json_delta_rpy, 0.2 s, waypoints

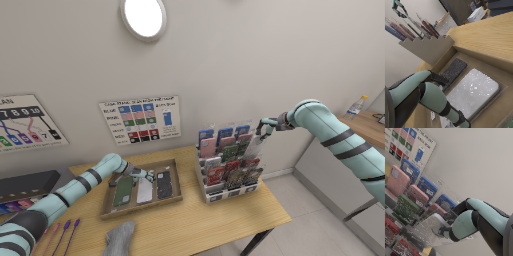R 580 -237 320, 3 15 -99, 94 33 8, 6, tips 13 26 104, 21 44 106, 5 44 105. L 471 309 44, 0 -2 -100, -31 95 -2, 81, tips 13 11 103, 18 -88 105, 3 -89 105. Base. Head 6 32. Camera 109 9 674, 82 9 -57, 11 -99 -1

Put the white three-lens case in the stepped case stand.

{"right": {"position": {"x": 2.3, "y": 1.7, "z": -33.2}, "rotation": {"roll": -0.1, "pitch": 0.0, "yaw": 0.5}, "grip": 0.00, "thumb": {"thumb_x": 2.4, "thumb_y": 14.7, "thumb_z": -4.7}, "index": {"index_x": -2.5, "index_y": -7.7, "index_z": -2.9}, "middle": {"middle_x": -0.6, "middle_y": -6.1, "middle_z": -3.2}}, "left": {"position": {"x": 0.3, "y": 0.2, "z": -7.9}, "thumb": {"thumb_x": 0.0, "thumb_y": 0.1, "thumb_z": 0.3}, "index": {"index_x": 0.0, "index_y": -0.4, "index_z": 0.1}}, "base": {"forward": -0.1, "left": 0.0, "turn_left": 0.0}, "head": {"pan": 0.0, "tilt": 0.1}}
